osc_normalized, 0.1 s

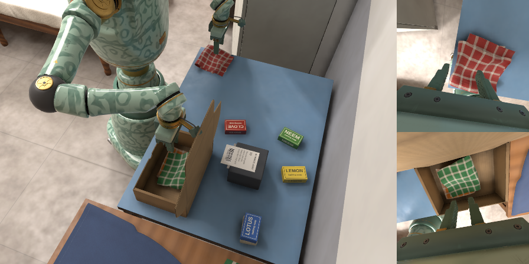R 377 -447 185, -1 -1 -100, -1 -100 1, 24. L 335 154 52, -1 0 -100, -1 -100 0, 56. Base. Camera 639 -946 1063, -19 53 -83, 94 34 0

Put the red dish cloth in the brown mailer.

[0.000, 0.000, 0.000, 0.000, 0.000, 0.000, 0.57, 0.005, -0.002, -0.037, 0.000, 0.000, 0.000, -0.02, 0.000, 0.000, 0.000]
